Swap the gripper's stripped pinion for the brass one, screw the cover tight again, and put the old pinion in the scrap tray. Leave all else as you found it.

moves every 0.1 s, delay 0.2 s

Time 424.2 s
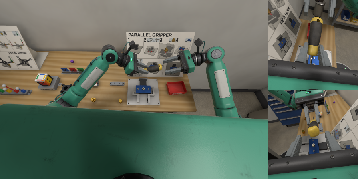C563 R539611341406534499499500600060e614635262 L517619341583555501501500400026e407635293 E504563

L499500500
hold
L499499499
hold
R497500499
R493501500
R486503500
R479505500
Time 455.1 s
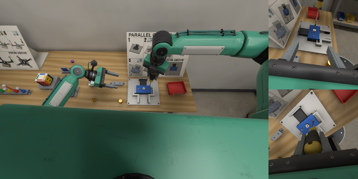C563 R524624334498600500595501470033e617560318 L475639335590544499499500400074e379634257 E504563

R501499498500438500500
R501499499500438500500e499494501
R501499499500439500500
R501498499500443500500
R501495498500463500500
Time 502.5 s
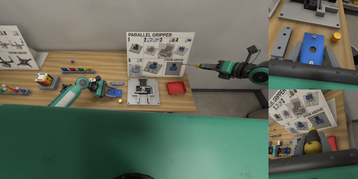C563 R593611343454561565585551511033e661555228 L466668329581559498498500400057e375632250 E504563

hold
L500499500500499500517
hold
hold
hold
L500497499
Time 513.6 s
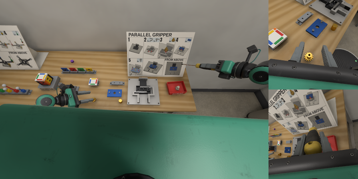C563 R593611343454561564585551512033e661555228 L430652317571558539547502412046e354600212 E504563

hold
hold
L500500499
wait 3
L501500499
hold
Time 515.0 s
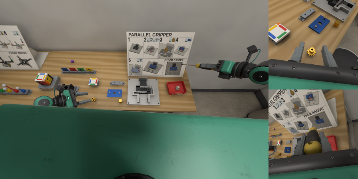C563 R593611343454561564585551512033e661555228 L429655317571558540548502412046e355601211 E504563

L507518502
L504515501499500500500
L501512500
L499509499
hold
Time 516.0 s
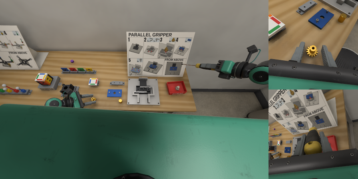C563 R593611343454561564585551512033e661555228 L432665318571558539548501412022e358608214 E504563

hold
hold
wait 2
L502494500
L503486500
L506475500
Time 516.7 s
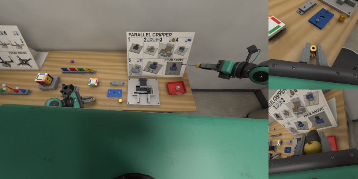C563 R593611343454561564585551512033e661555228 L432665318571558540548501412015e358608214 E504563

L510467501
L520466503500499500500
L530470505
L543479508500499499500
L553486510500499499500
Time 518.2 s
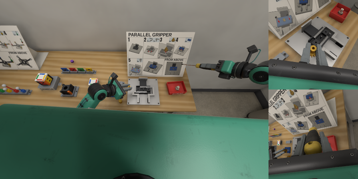C563 R592611343454561564585551512033e661555228 L499648331568558544553501415015e415651237 E504563

L528509505500499500500e555501488
L515507502
hold
L500500499
L499499499
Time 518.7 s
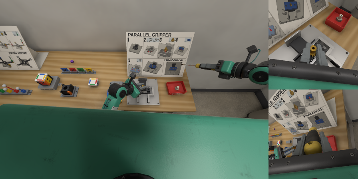C563 R592611343454561564585551512033e661555228 L516653335567558545555501416015e439653232 E504563

hold
hold
hold
L498499499
hold
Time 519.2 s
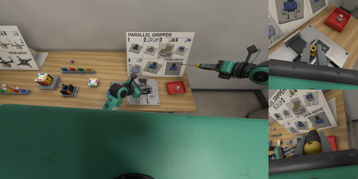C563 R592611343454561564585551512033e661555228 L516653335567558545555501416015e439653232 E504563

L498499499
hold
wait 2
L499505499
L499510499
L499511499
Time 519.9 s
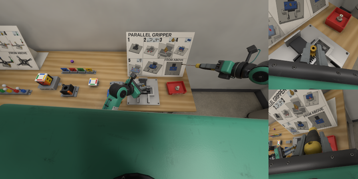C563 R592611343454561564585551512033e661555228 L515653335567558545555502416015e438653232 E504563

L499508499
L499507499500499500500
L498508499
L498509499
L498508499
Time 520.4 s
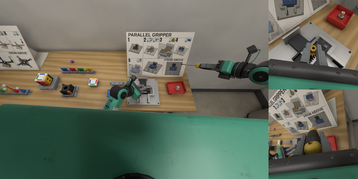C563 R592611343454561564585551512033e661555228 L516659335567558546555501417015e438653230 E504563

L498505499
hold
hold
L498500499500500501517
hold
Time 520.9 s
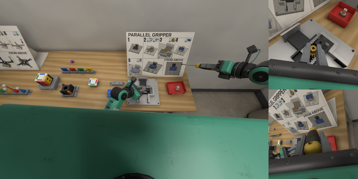C563 R592611343454561564585551512033e661555228 L516661335567558546555501417015e437653230 E504563

hold
hold
L498497499
L497492499500501499500
L492485498500503499500
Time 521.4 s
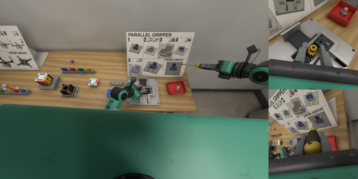C563 R592611343454561564585551512033e661555228 L515661335567559546555502417032e437653230 E504563

L485479498500505500500e483502513
L475477497500508500540e470501518
L465480496500511500540e457499520
L456486494500515500527e447495520
L449492493500517500500e440490519
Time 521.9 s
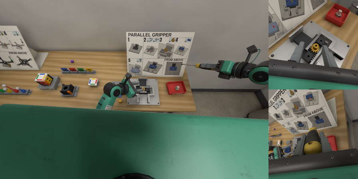C563 R592611343454561564585551512033e661555228 L505652334572559538546501411068e425653236 E504563

L445496494500518500500e440486516
L444501494499518500500
L446505494499517499500
L449509494500516499500
L456514494500514500500
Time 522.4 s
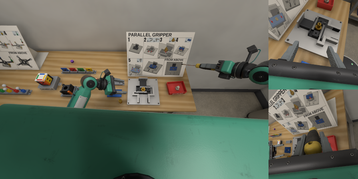C563 R592611343454561564585551512033e661555228 L478651331580559513516500401074e396645243 E504563

L466518496500511500500
L477518497500507500500
L488515498500504500500
L495509498
L498504499
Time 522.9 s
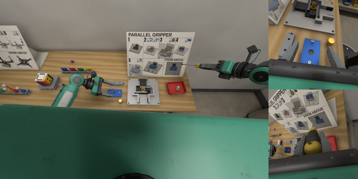C563 R593611343454561564585551512033e661555228 L463659329581558499499500400074e386640243 E504563

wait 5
L500499499
hold
hold
hold
L503504499
L506509500
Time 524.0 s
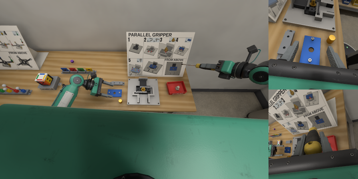C563 R592611343454561564585551512033e661555228 L463660329581558499498500400074e386640243 E504563

L508515500
L507517500
L505515500
L502511500
L500506500
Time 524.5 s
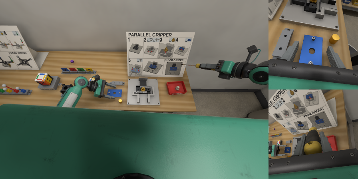C563 R592611343454561564585551512033e661555228 L466667329581558499498500400074e389642243 E504563

L499503499
hold
L499501499500500501460
L499501499500500501460
L499501500500500500460
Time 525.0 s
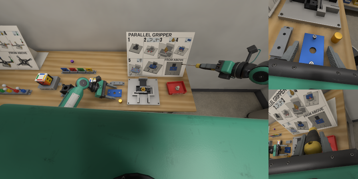C563 R592611343454561564585551512033e661555228 L466669329581558498498500400064e389642243 E504563

L499501500500500500490
L499501500500500500490
L499501500500500500490
hold
hold
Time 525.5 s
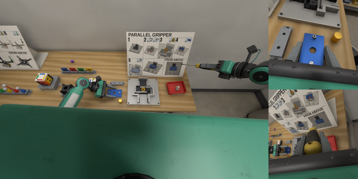C563 R592611343454561564585551512033e661555228 L466669330581558498498500400057e389642244 E504563

hold
hold
hold
hold
hold
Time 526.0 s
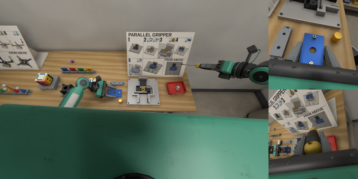C563 R592611343454561564585551512033e661555228 L466669330581558498498500400057e389642244 E504563

hold
hold
L499497500
L500492500
L503481500
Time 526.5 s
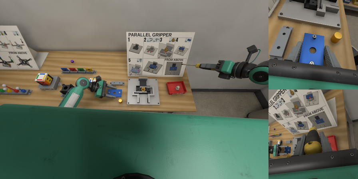C563 R592611343454561564585551512033e661555228 L466668330581558498498500400057e389642244 E504563

L506472499
L512465497
L519465495e507503509
L530472490e514507508
L540481486e520510506
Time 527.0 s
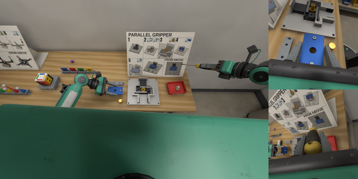C563 R592611343454561564585551512033e661555228 L472655329581559499498500400057e390642247 E504563

L548489487e527512507
L551495492e533513511
L551500503e537513518
L550504512
L546506518
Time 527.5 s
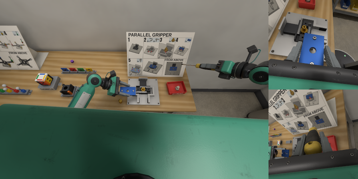C563 R592611343454561564585551512033e661555228 L496650325581559499498500400057e404648252 E504563

L541507519
L530508515
L519507509
L508506504
L501504501
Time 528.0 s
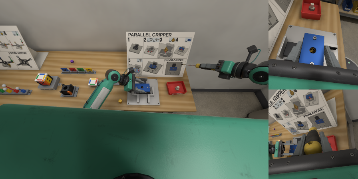C563 R592611342454561564585551512033e661555227 L516654333581559498498500400057e419651262 E504563

hold
hold
hold
L499501499501500500500
L500502499
L501502499
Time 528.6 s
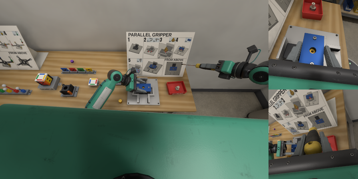C563 R592611342454561564585551512033e661555227 L516656334581559499498500400057e420651262 E504563

L501501499
L500501500
L498500501
L496500500
L496501498
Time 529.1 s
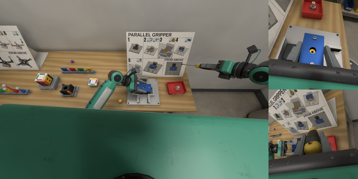C563 R592611342454561564585551512033e661555228 L517657334581559499498501400057e421651262 E504563

L498501497
L500501496
L501501498
L502502499
L500502500
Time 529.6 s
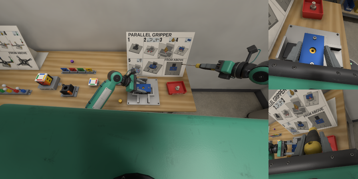C563 R592611342454561564585551512033e661555228 L517657333581558499499501400057e420651261 E504563

L499502500
L498503500
L498506499
L498507499
L499506499
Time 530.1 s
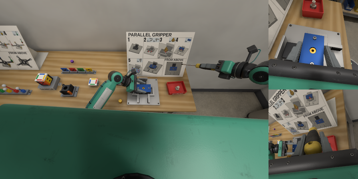C563 R592611342454561564585551512033e661555227 L517659334581559499498500400057e420651261 E504563

L499503499
L499501499
hold
hold
L499500499500500501517
hold
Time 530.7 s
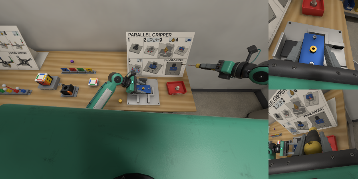C563 R592611342454561564585551512033e661555228 L516661334581558499499500400057e420651260 E504563

hold
hold
R496499499500500499500 L498497499
R490499498500498496500 L496493499
R478499497498495492500 L490486500500500499500
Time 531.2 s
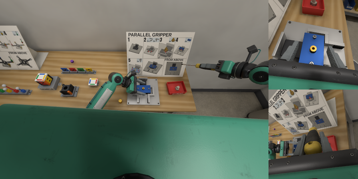C563 R592611342454561564585551512033e661555228 L516661334581559499498500400074e420651260 E504563

R464500496496491486500 L482479500500500498500
R452500495495488482500 L471476500500500497500
R445500494494486479500e493492571 L461476500500500496500e488497499
R441500493493484478500 L452477500500501495500e469493492
R441499493492482479500 L449478499500501493500
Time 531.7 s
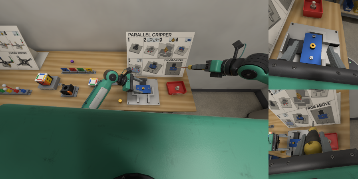C563 R576612341461575554592533522033e660554250 L507652334582557499499500400074e413650260 E504563

R441500491491481480500 L448479500500500493500
R441500492490481481500 L452480499500500493500
R442500492489480483500 L461483499500500495500
R441499492488479484500 L472489499500500496500
R442499492488479485500 L485494499
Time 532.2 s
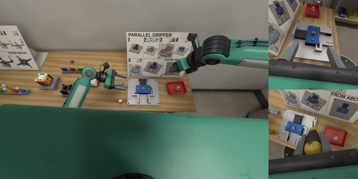C563 R545613337478593529587504550033e640544296 L482642334588548499498500400074e397645254 E504563

R444500492488480487500e427486556 L494497499
R449502493490481489500
R457506494492484492500
R467510496495487496500
R477513498498490499500
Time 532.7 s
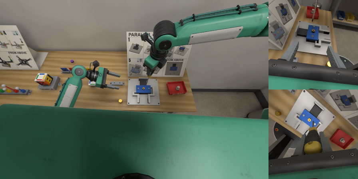C563 R516613334497600504563499577033e606538324 L477639334589545499498500400074e395644253 E504563

R485513499500493500500
R491509499500496501500
R495504499500498501500
hold
hold
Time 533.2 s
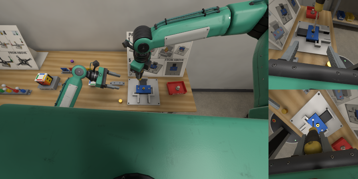C563 R506619334499600500552501586033e597542328 L477639334589545499498500400074e395644253 E504563

hold
hold
hold
R503500499 L501499499
hold
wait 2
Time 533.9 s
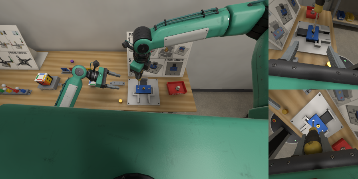C563 R506620334499600500552501586033e597543328 L477639334589545499498500400074e395644253 E504563

R500500499500493499500
R500502499500486499500e498498501
R500503499500483500500
R501503500500484500500
R501505499500490500500
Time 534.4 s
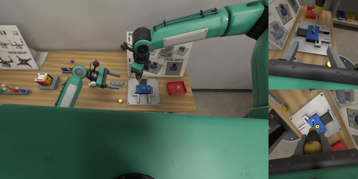C563 R506621334499600500537500593033e597542328 L477639334589545499498500400074e395644253 E504563

R501507499500500500500
R501505499500524500500
R501502499500546500500e501501500
R501502499500558500500 L501500499
R501502499500560500500
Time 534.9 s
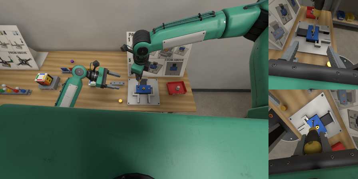C563 R506623334499600500558501581033e597544329 L477639334589545499498500400074e395644253 E504563

R502501499500561500500e499501500
R502501499500561500500
R502501499500561499500e500499500
R501501499500560499500
R501501499500560499500e498500501
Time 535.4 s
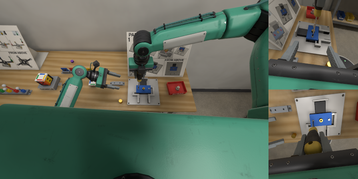C563 R506623334498600500599502485033e597544328 L477639334589545499498500400074e395644253 E504563

R501501499500561499500
R502501498500561499500e497501501
R502501498500561499500e499498500
R502501498499560499500
R501501499499560499500
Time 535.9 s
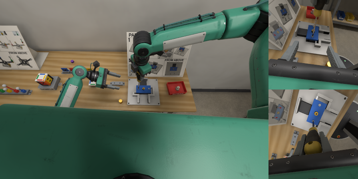C563 R506623334498600500532501405033e597544328 L477640334589545499498500400074e395644253 E504563

R501501498499560499500e499500501
R501501498499560499500
R501501498500560499500
R501501498499560499500e497502501
R501501499499560500500
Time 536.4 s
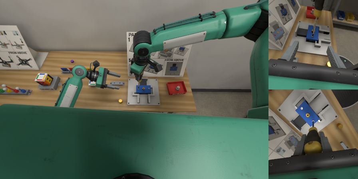C563 R506623334499600501431500428033e597544329 L477639334589545499498500400074e395644253 E504563

R501501498499561500500e500499500
R501501498499560500500
R501501498499560500500
R501501499499560500500e500501500
R501501499499560500500
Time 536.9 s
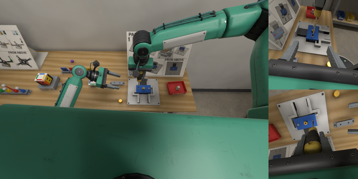C563 R506623334499600501404499529033e597544329 L477639334589545499498500400074e395644253 E504563

R501502499499561500500
R501501498500557500500e497502501
R501498499500536500500
R501494499500509500500
R501494499500477500500
